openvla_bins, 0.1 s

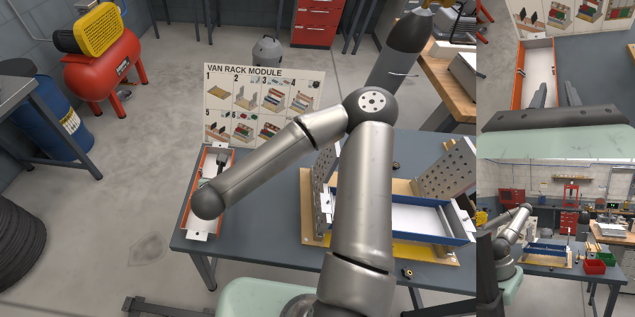R -41 76 720, 10 -8 99, 99 11 -9, 36. Base. Camera 682, 0 -63 -78

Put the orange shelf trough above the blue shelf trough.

128 131 138 128 128 128 83 128 128 128
